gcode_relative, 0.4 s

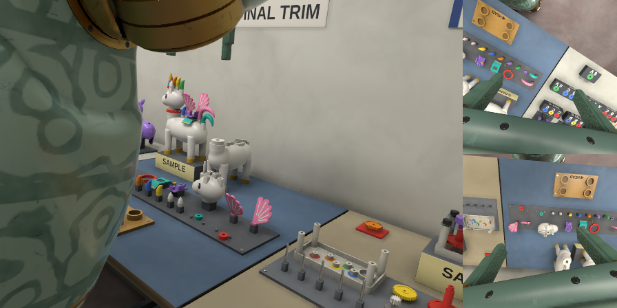R 407 -62 367, 0 0 -100, 0 100 0, 110. L 432 319 371, 0 0 -100, 0 100 0, 110. Base. Camera -192 -421 355, 88 40 -25, 43 -90 8

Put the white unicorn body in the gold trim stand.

M100 (base) 6.4 26.5 -9.1
